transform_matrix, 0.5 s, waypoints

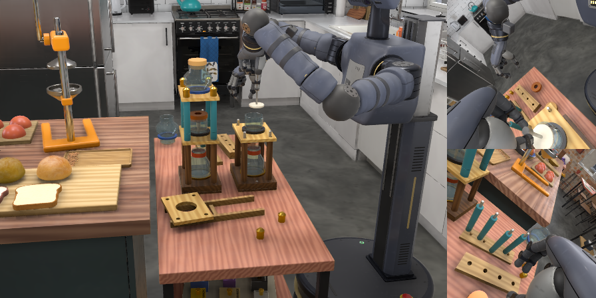R 471 -141 203, 0 0 -100, 100 0 0, 35, tips 15 22 124, 24 72 125, 6 72 125, -10 40 66, -21 39 60. L 498 155 318, 0 1 -100, 16 99 1, 2, tips 16 -34 124, 16 -57 125, 7 -45 63, -10 -42 56, -22 -42 51. Base. Camera 865 1621 699, -17 -92 -36, -98 18 0
right matrix: 0.004 1.000 0.003 0.471 1.000 -0.004 -0.002 -0.141 -0.002 0.003 -1.000 0.203; gripper: 0.035; thumb: 0.015 0.022 0.124; index: 0.024 0.072 0.125; middle: 0.006 0.072 0.125; ring: -0.010 0.040 0.066; little: -0.021 0.039 0.060
left matrix: -0.987 0.160 -0.003 0.498 0.160 0.987 0.008 0.155 0.005 0.007 -1.000 0.318; gripper: 0.002; thumb: 0.016 -0.034 0.124; index: 0.016 -0.057 0.125; middle: 0.007 -0.045 0.063; ring: -0.010 -0.042 0.056; little: -0.022 -0.042 0.051
base: 0.000 0.000 0.000

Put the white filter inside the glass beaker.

right matrix: 0.005 1.000 0.004 0.471 1.000 -0.005 -0.001 -0.140 -0.001 0.004 -1.000 0.203; thumb: 0.014 0.022 0.124; index: 0.024 0.073 0.126; middle: 0.006 0.071 0.125; ring: -0.010 0.040 0.065; little: -0.021 0.039 0.059
left matrix: -0.987 0.158 -0.002 0.500 0.158 0.987 0.004 0.142 0.002 0.004 -1.000 0.300; gripper: 0.000; thumb: 0.017 -0.045 0.120; index: 0.018 -0.046 0.121; ring: -0.011 -0.042 0.056
